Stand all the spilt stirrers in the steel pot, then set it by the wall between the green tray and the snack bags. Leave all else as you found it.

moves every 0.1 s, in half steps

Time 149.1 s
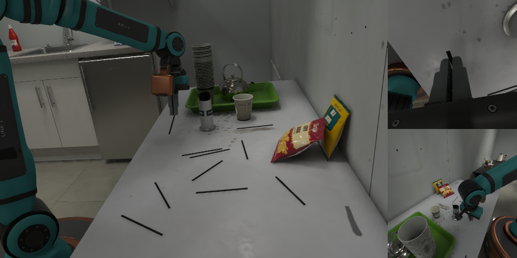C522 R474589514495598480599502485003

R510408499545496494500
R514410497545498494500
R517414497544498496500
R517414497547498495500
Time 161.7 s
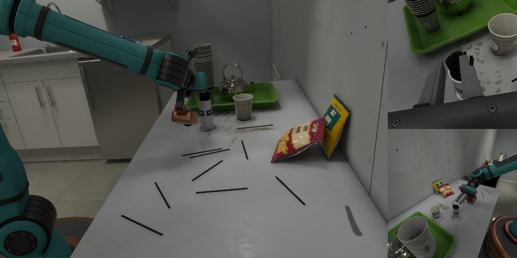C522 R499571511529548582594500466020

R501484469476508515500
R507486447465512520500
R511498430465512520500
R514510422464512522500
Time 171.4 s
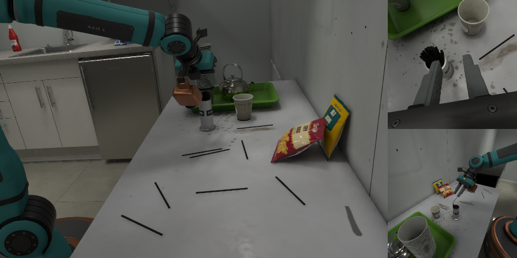C522 R508564501531576557591493460028

R542520449459484511500
R540526452459484511500
R538530454459486511500
R536536454461486512500
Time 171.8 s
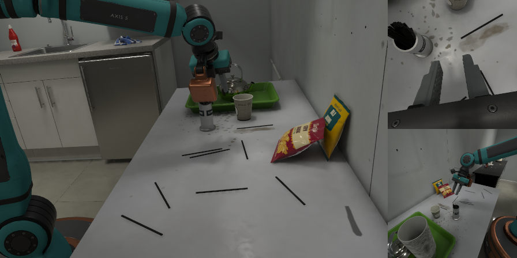C522 R515569492520590539595491471028

R535538456461486512500
R533542457461486512500
R531544461461486512500
R527546463462484510500
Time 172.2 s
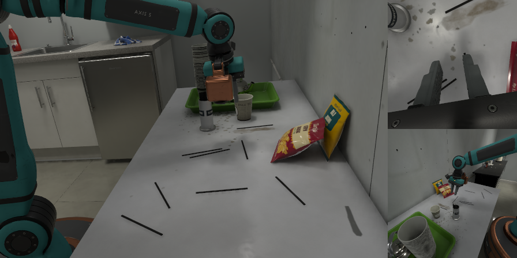C522 R522577484511598517598492482028

R525550466461484512500
R522552467459484511500
R519554472459486511500
R513550477461486512500
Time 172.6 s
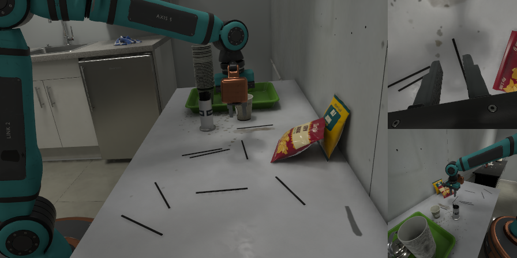C522 R526585479504600496600496492028

R507542486463486512500
R503526492474490507500
hold
hold
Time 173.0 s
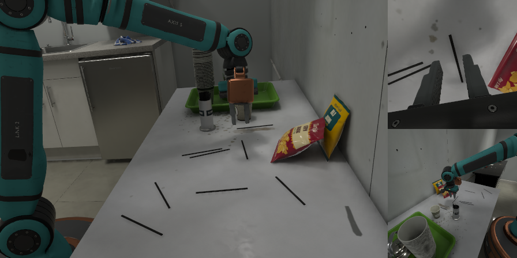C522 R527591477500598478600500499028

hold
hold
R498522484490500501496
R498546470478500500500
R498564467471500500500
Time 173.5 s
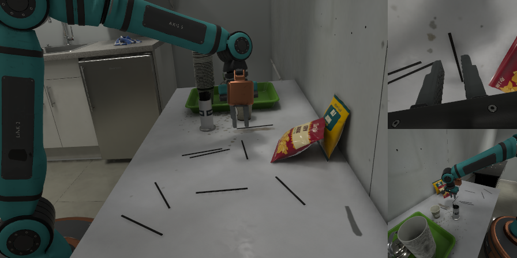C522 R527595475500596473600500499024

R498560477469500499500
R498544489468500500500
R498530496471500500500
R498514499480500501500
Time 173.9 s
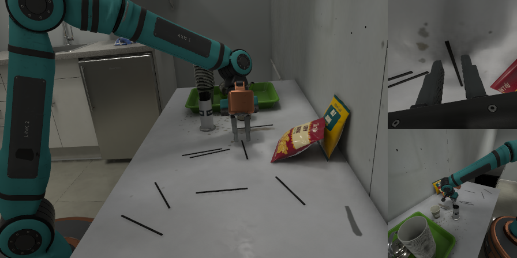C522 R527604472499589455600500499024

R497508501
hold
hold
hold
R498500499500500500476
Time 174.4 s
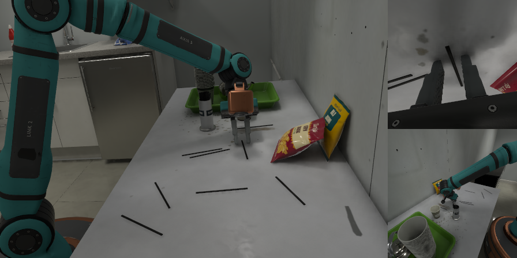C522 R527606472499587451600500499024

hold
hold
hold
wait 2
R496472499517500499500
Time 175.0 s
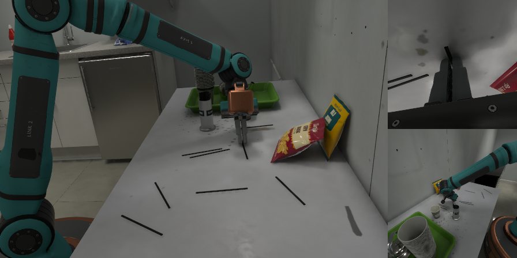C522 R527606472499587451600500499003

R496444499533500498500
R493412503544500498500
R492400512547500498500
R491398520546500500500
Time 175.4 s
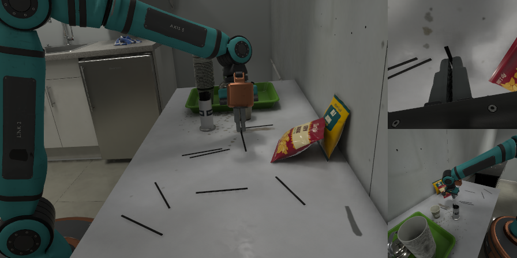C522 R526593473500596472600500499003

R489402524546502500500
R487408527544502498500
R485412529544502498500
R482416531544500498500
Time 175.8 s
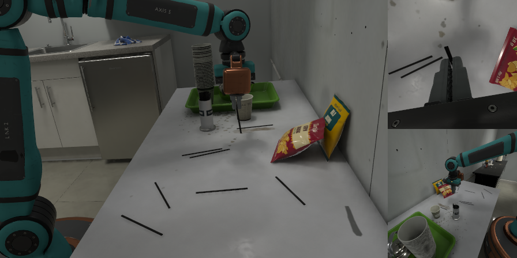C522 R524577478501600500600499498003

R482422531546500500500
R480428533546500500500
R480432533546500500500
R479436532546500500500
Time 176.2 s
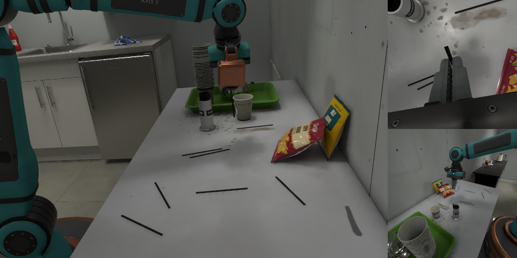C522 R521564484501596528600500498003

R479442532547500498500
R476448532547502498500
R476456532544502498500
R476466525544500498500
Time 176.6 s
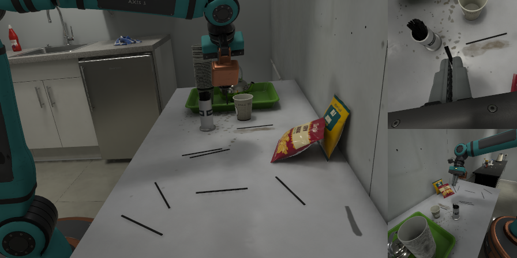C522 R518554490502584554600499497003

R479478517542500499500
R486488507532500500500
hold
hold
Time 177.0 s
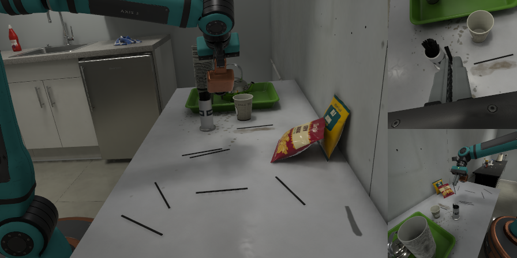C522 R515551492503571570600500497003

R497498498
hold
hold
hold
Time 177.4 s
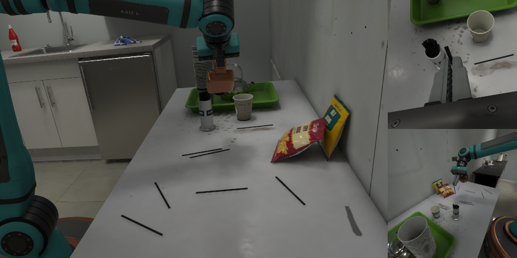C522 R515551492502571570600500497003

R470506538516500498500
R444512573532500500500
R430512590544500498500
R438508574544500498500
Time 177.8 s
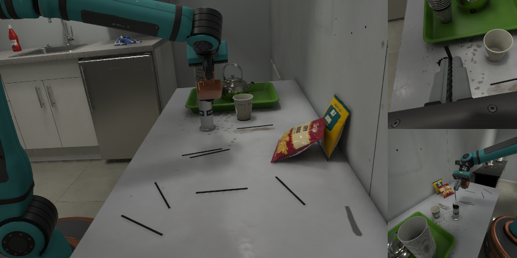C522 R506553504503557582600500497003

R458510549530500498500
R475516527514500500500
R489530512
R495544504
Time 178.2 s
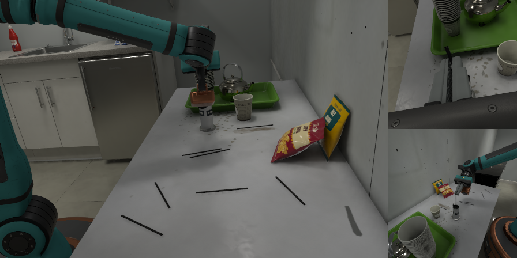C522 R502557509503549587600500497003

R497556501
R498558499
R497554498
R498544499500500500517
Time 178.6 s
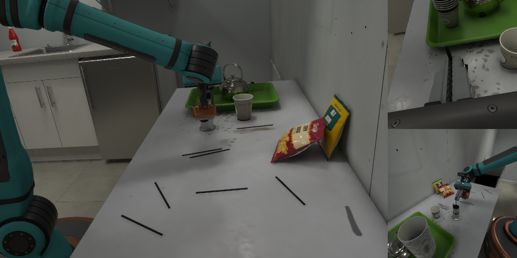C522 R502568509503548587600500497003

R497526498
hold
hold
hold
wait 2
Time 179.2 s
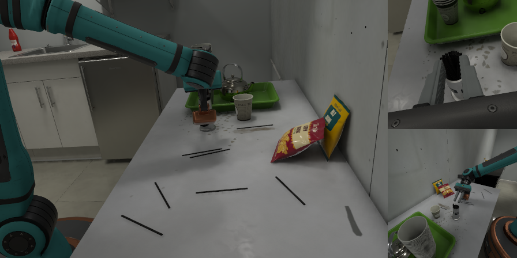C522 R502571509503548587600500497020

hold
R498496499
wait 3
R489490481485498497508
R479484459468494493500
R464484432458490491500
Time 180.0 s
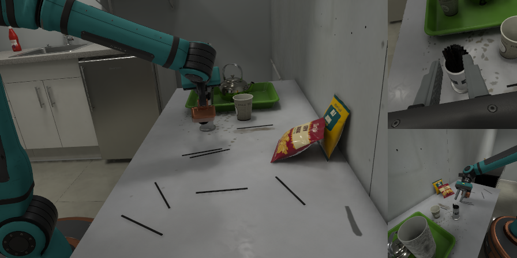C522 R501570506502555583600499498028

R453496416455488492500
R448510405454488493500
R448514402454490493500
R449518401454490493500
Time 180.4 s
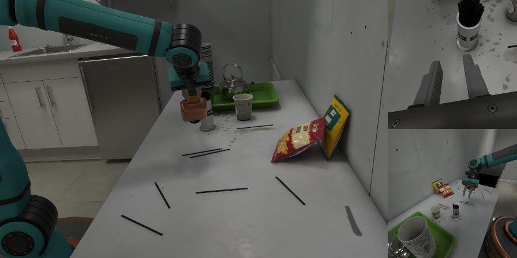C522 R492571488500578563600494507028

R448520402454488493500
R449524403452488492500
R448524405452488492500
R448524405453490490500
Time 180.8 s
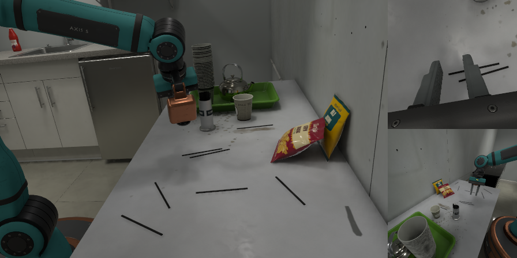C522 R483575471501592538598492516028

R448526405455490492500
R450528406454490493500
R451528407454488493500
R451530407452488492500
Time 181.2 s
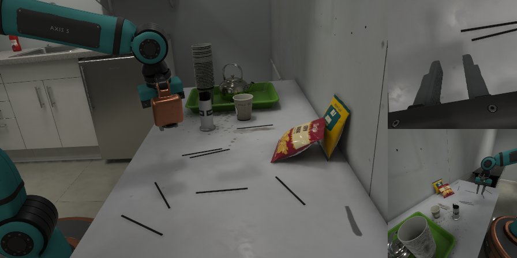C522 R474580454504599512597493525028

R451532407452488492500
R451534407452490492500
R454536411454490493500
R462536424454490493500
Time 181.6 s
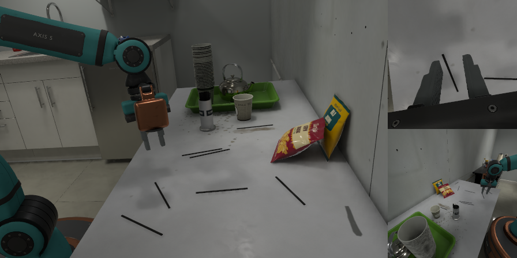C522 R466587437509598484594497533028

R472534441457490493500
R486522464468492493500
R491510484
hold
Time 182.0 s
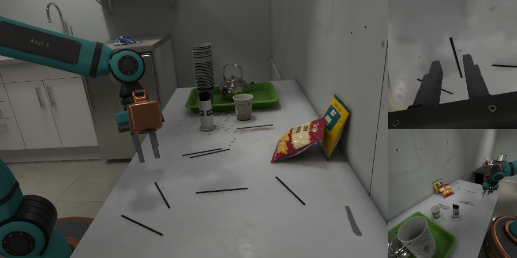C522 R464591431513594468593499537028

R497500501
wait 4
R499500502
hold
hold
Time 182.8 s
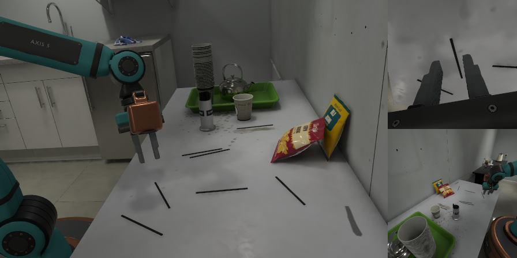C522 R464591431513594468593500537028

hold
R505520482489500498496
R512542465480500494500
R514562461472500491500
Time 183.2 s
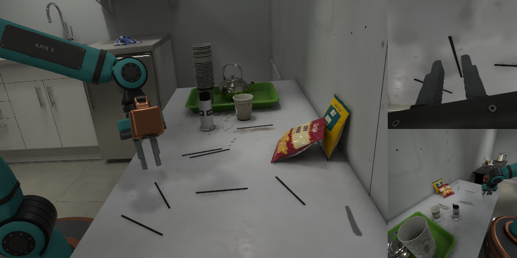C522 R465596427515591461593500537024

R511560473472500488500
R503548488470500487500
R501532496473500487500
R498518499481500492500
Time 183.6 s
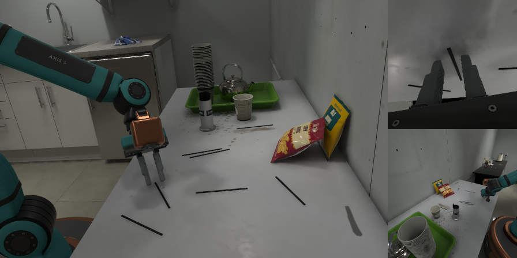C522 R466604425522581446593500537024

R497510501
hold
hold
hold
R497498501500500500475
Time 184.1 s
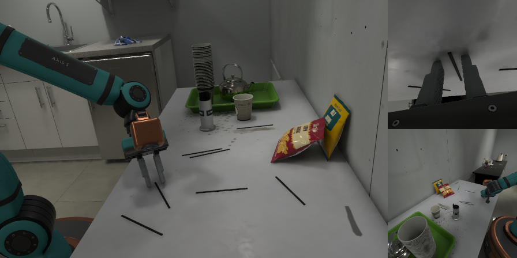C522 R466605425522580444593500537024

hold
hold
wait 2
R500498500
hold
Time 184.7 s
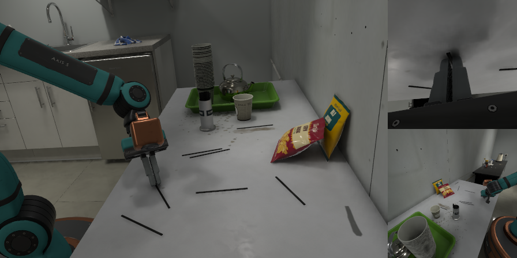C522 R466605425522580444593500537003

hold
hold
R497468508512496508500
R498436518522494514500
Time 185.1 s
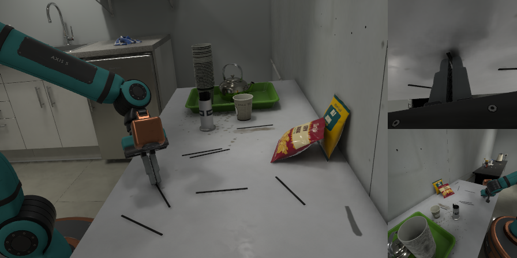C522 R466603425521582447592501538003

R501406542530492520500
R504402565530490523500
R509406583530490523500
R511414592530490523500
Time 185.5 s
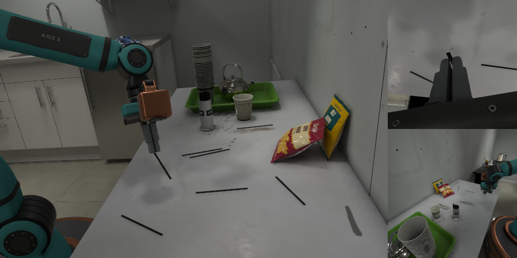C522 R467587435513592462590505543003

R514422594530490523500
R516428595530490523500
R517432596530490523500
R519436594532490524500
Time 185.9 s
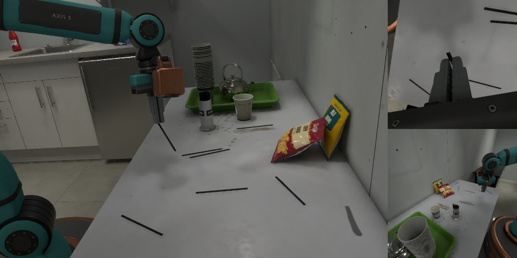C522 R470574452501598480586509550003

R520440595532490524500
R521444594532490524500
R524446593530490523500
R525450592530490523500
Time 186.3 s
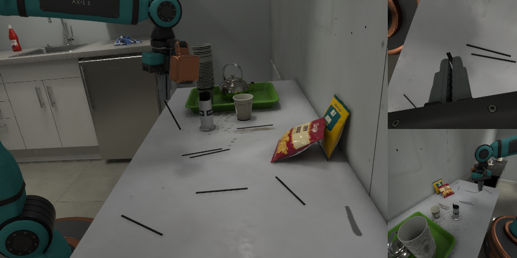C522 R475562471486599501580511559003

R526452590529490524500
R526456590531492526500
R529458589532492524500
R531462591532492524500
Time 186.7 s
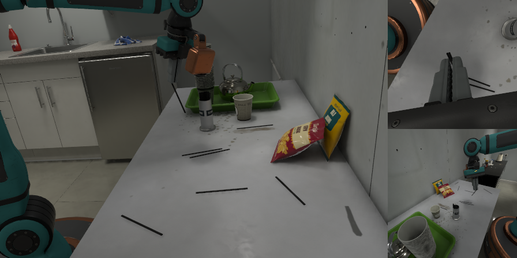C522 R480554487471594518575510565003

R532466589530490523500
R534472586530490523500
R536478575532490524500
R536484561530492523500
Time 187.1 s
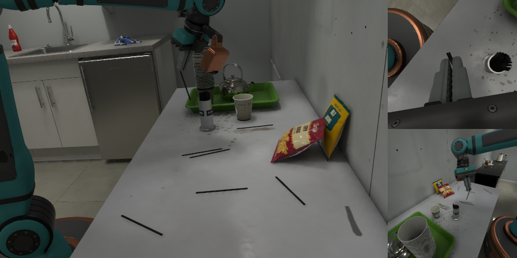C522 R487549502457584533569508572003

R524492536520494516500
hold
R499498502
hold
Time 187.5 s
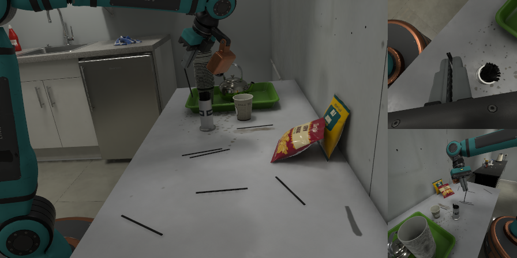C522 R489549505452579537567506574003

hold
R522506510513496509500
R547512520525492519500
R565516522534490528500
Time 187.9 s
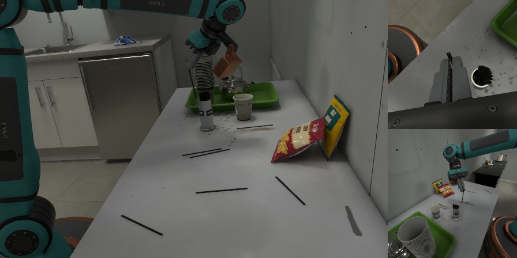C522 R494550507445572543565504576003

R559514516533490527500
R535512509525494517500
R516518506
R502534504
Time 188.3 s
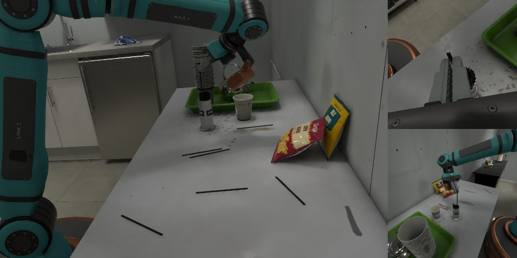C522 R501554509437560550562500579003

R499550502
R498564499
R498570499
R498564499
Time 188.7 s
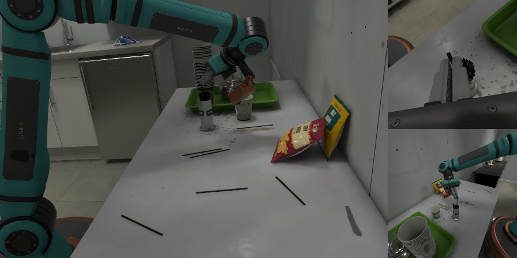C522 R501566509437560550562500579003

R497552501498500499517
R497528498
R496510499
hold
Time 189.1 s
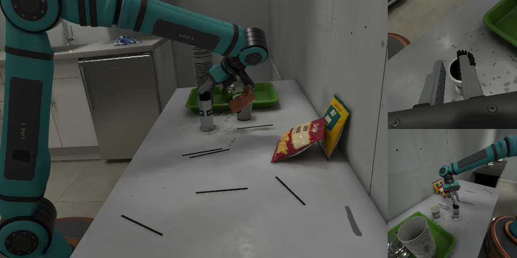C522 R501571509437560549562500579020

hold
R498498499
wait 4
R498496499
hold
hold
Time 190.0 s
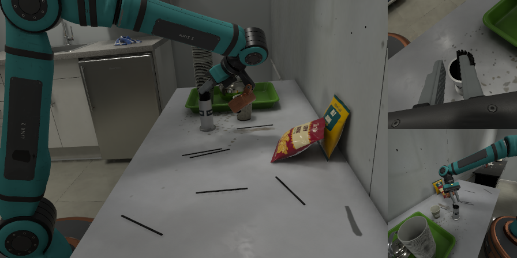C522 R501571509437560549562500579020

hold
R495488472496492488508
R492484444492486473500
R486486406487480462500
R481498384485480461500
